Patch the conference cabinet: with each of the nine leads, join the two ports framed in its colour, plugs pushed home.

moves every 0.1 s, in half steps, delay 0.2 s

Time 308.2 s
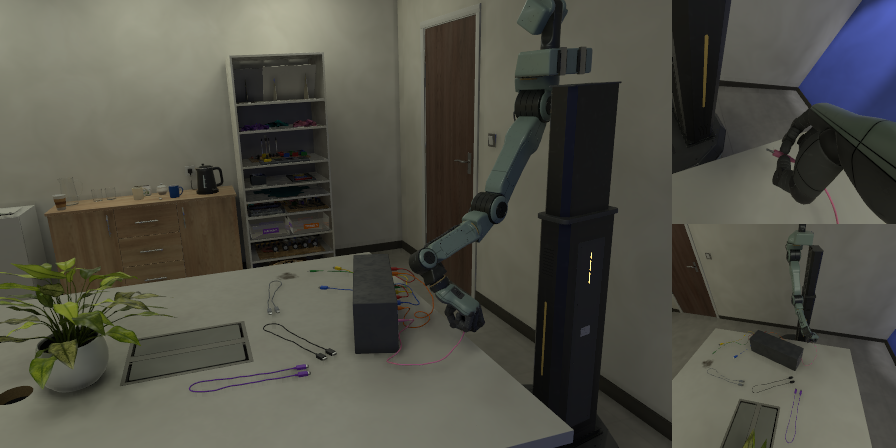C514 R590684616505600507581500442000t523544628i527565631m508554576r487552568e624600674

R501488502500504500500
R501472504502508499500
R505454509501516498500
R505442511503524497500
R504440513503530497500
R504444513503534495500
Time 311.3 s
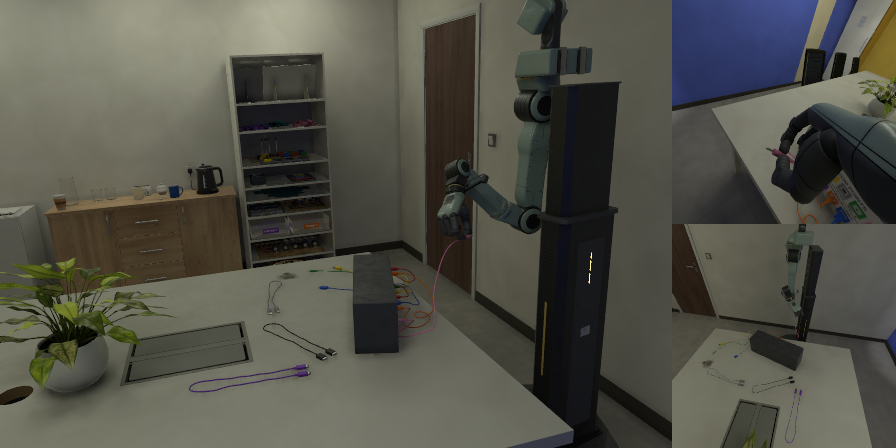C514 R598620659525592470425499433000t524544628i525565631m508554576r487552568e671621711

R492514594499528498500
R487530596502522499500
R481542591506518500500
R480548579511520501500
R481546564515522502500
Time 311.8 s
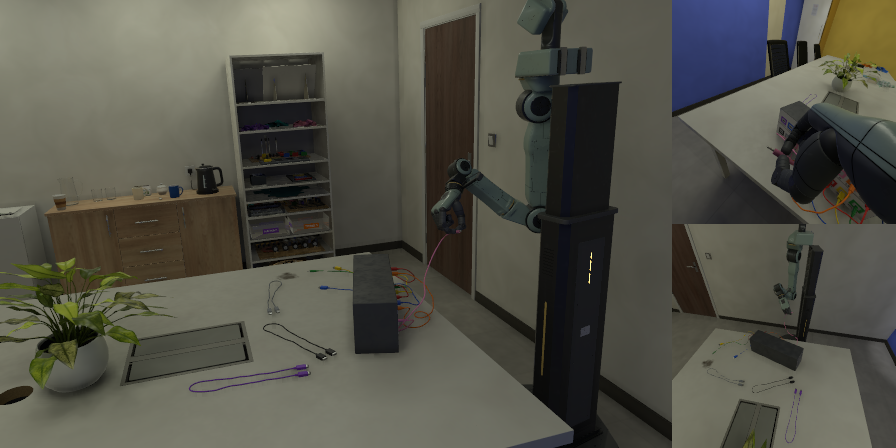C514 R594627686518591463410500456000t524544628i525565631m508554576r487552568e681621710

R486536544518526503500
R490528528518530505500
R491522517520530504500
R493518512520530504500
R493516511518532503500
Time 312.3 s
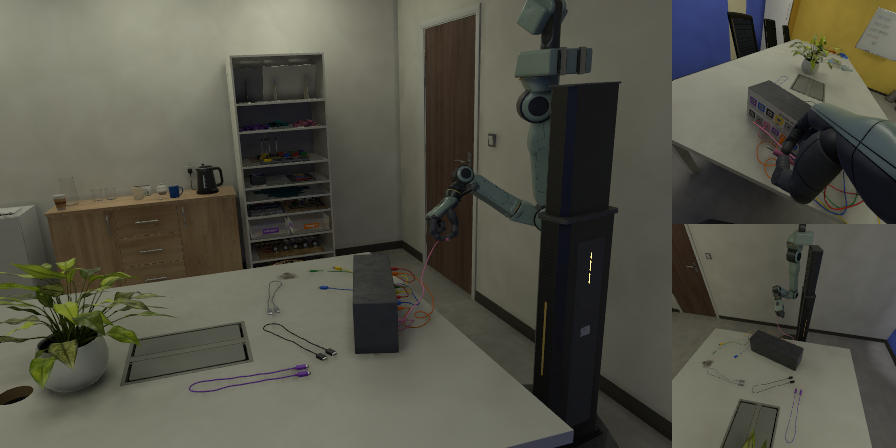C514 R591635696507596474402502482000t524544628i525565631m508554576r487552568e690620708

R490516509516534504500
R488520510511534503500
R488522510509534503500
R486524510507534502500
R484524509504536501500
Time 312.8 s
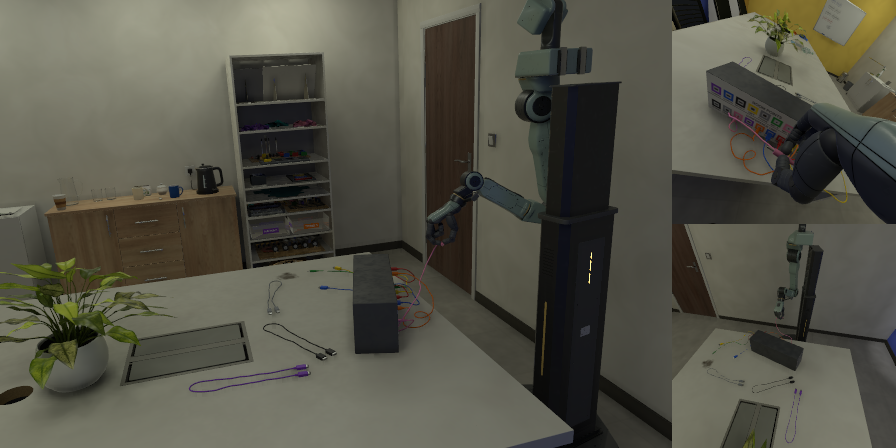C514 R588640699499599483401501512000t524544628i525565631m508554576r487552568e698618712

R483526507504536501500
R481526508502536501500
R481528508500536500500
R483526505500532500500t501512495i503487492
R490516503502520499500
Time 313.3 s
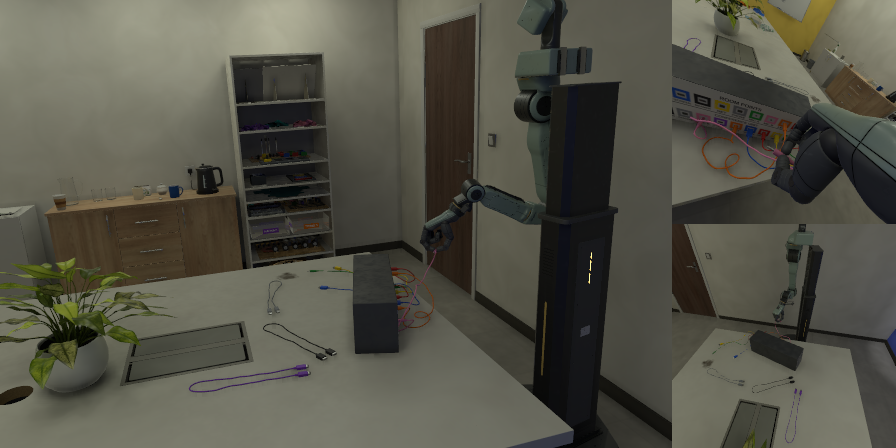C514 R582648701493599487412500548000t524544628i525565631m508554576r487552568e696619716

hold
R500500500
hold
R500502500500502500500
R492514502500516500500
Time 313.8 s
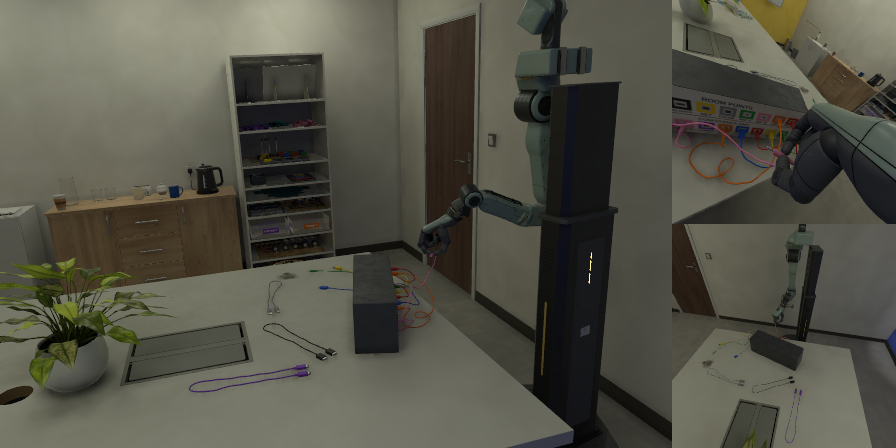C514 R581650702492599488415500553000t524544629i525565631m508554576r487552568e693619716

R482524503500528500500t500512494
R478528502500534500500
R478528502500536500500
R480528502500536500500
R480526502500536500500
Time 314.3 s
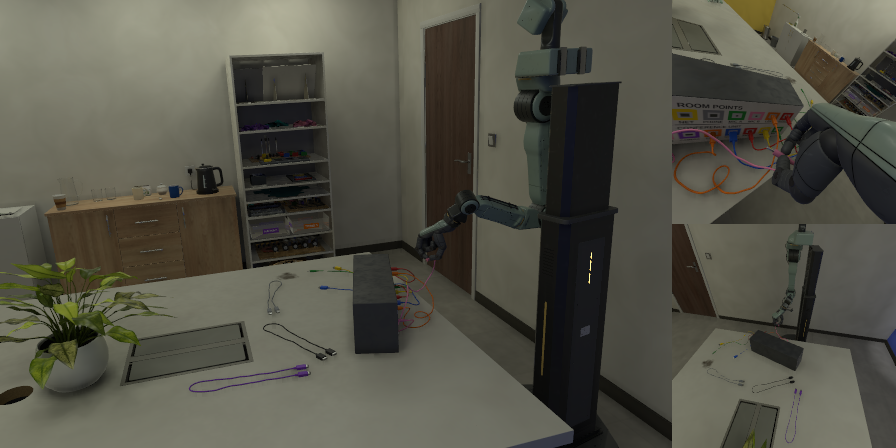C514 R577656702490599490431500573000t524544629i525565631m508554576r487552568e686620715

R480526502500536500500
R480528502500536500500
R480526502501534502500
R480524502499534502500
R482522501497536505500
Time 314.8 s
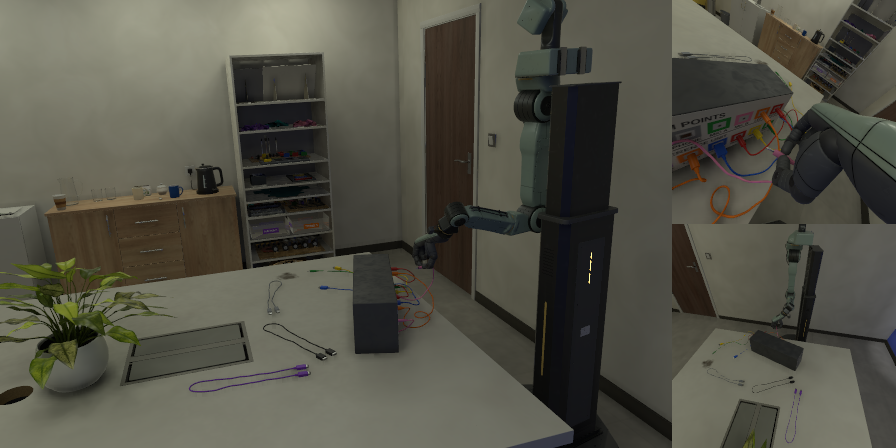C514 R571663703486599494460500592000t523544629i525565631m508554576r487552568e675621711

R482522501498536507500
R484520501498534507500
R485518500497532509500
R487516500496532514500
R487514500496532514500
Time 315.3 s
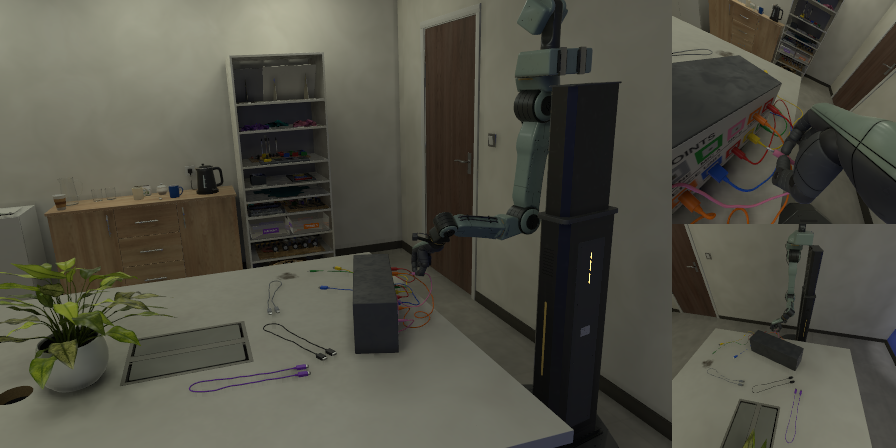C514 R565670704476597497496502600000t523544629i525565631m508554576r487552568e665621707

R487512500496530514500
R489512499497526511500
R494508500498520509500
R496504499497514505500
R498502501499506502500
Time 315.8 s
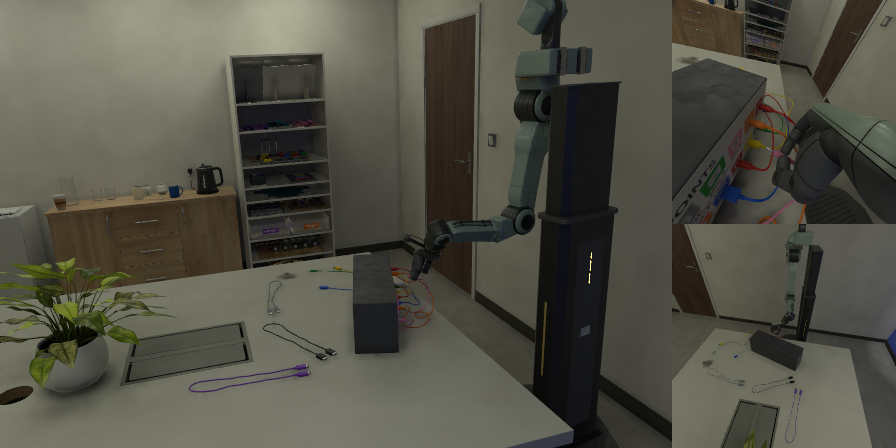C514 R562673704465594502520505598000t523544629i525565631m508554576r487552568e660620705

R498502501501502502500t500511495i503486491
hold
hold
hold
hold
hold
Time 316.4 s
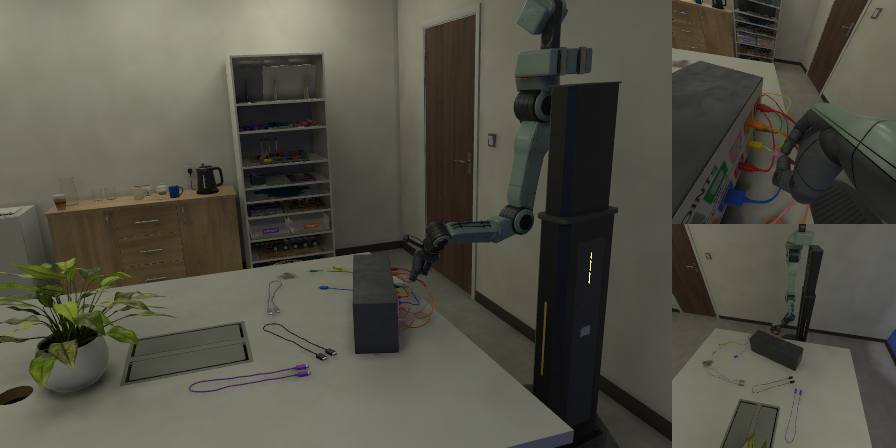C514 R562673704464593503522506597000t523544629i525565631m508554576r487552568e659620705

R513498500
R529498498500498500500
R547498496499488498500
R560498493501478498500
R562500490503472497500
R557502487503468497500
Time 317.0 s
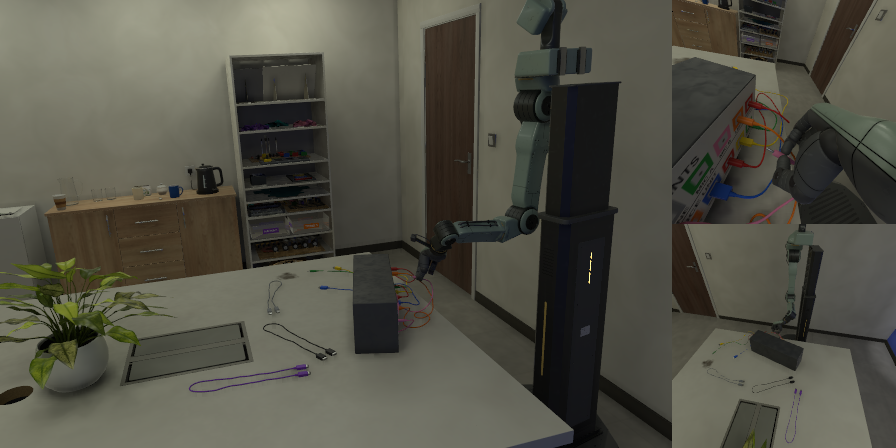C514 R573673702465594499511505599000t523544629i525565631m508554576r487552568e669621709

R548506486503464497500
R541506484505464494500
R539506482505464494500
R535508483503464497500
R532508482503466497500
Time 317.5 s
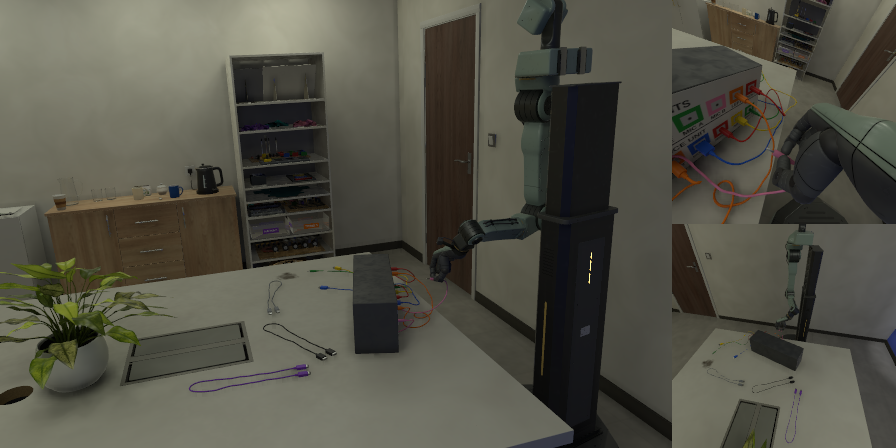C514 R586674697471595492477501597000t523544629i525565631m508554576r487552568e685620718

R532508480503466495500
R530510481503464495500
R530510481503464497500
R531510478501466498500
R531510476501466496500
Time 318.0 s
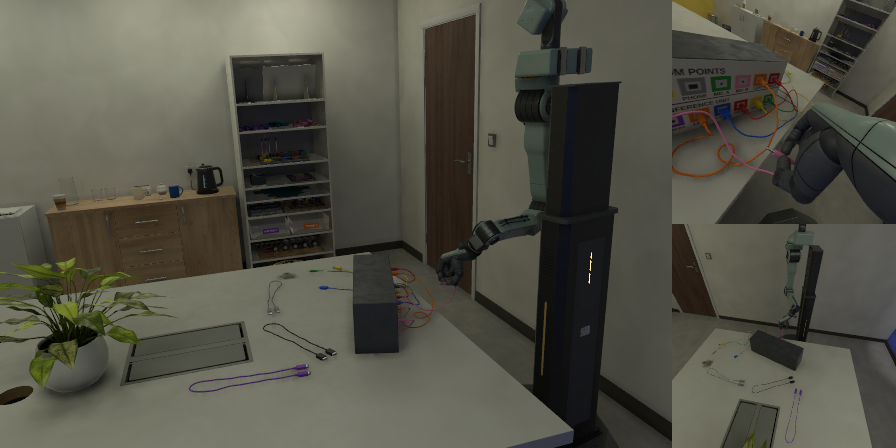C514 R594676692477597488448499586000t523544629i525565631m508554576r487552568e695618727

R531510476503464495500
R532512476503464495500
R536512475503466495500
R538512472503466497500
R543514469503468497500t500511495i503486489
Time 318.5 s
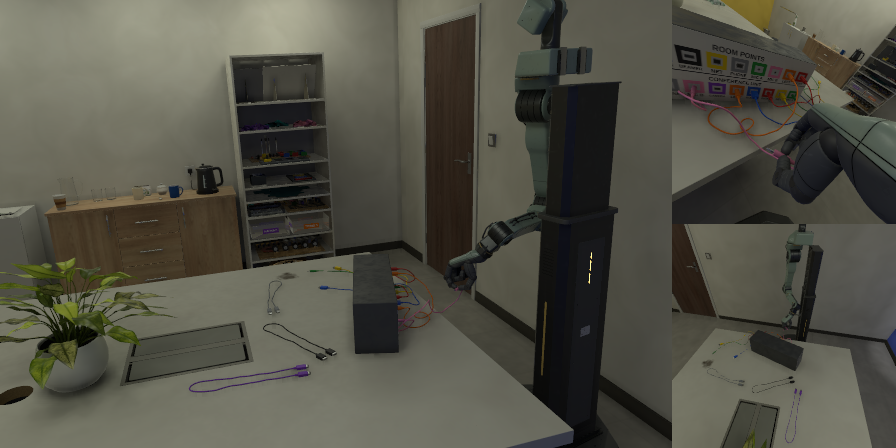C514 R605680685487598485421499561000t523544629i525565631m508554576r487552568e701615735

R546516465501472496500
R541514469501480498500
R531510476499490498500
R519506486
R510504493
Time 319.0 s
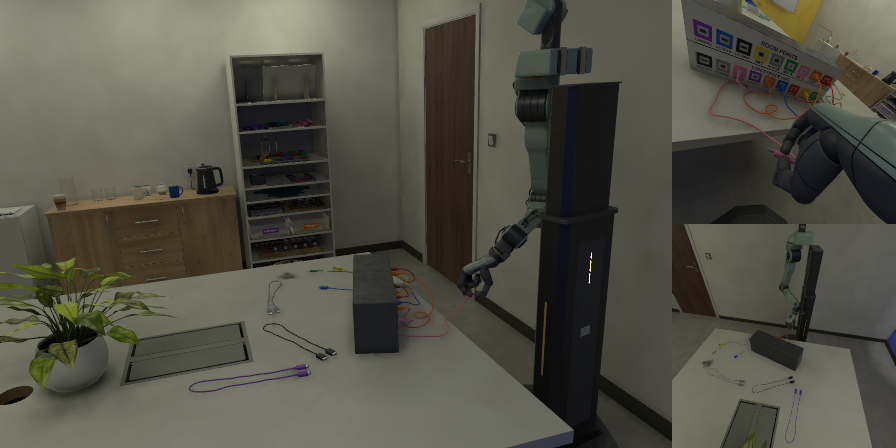C514 R615683677491598484411499545000t523544629i526565631m508554576r487552568e699612745

hold
R500500500
hold
hold
hold
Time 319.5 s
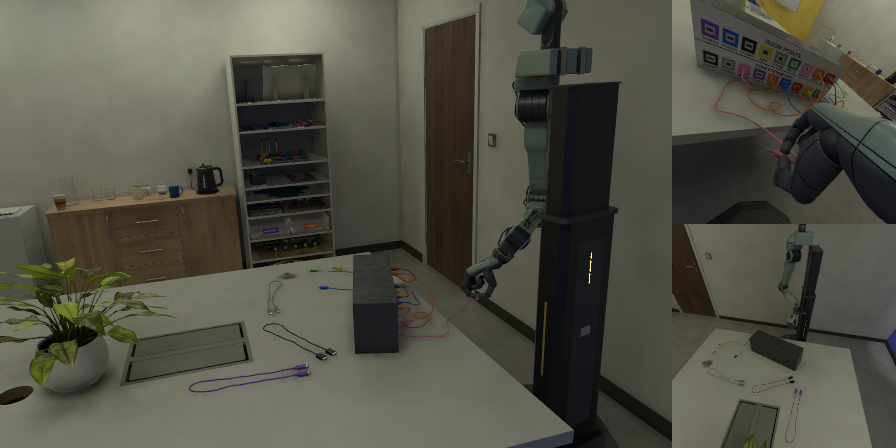C514 R616684676492598484411500545000t522544629i526565631m508554576r487552568e698612745

hold
R491492505
R480482510500502500500
R467472516499512502500
R457464523499520502500
R455462524499528502500
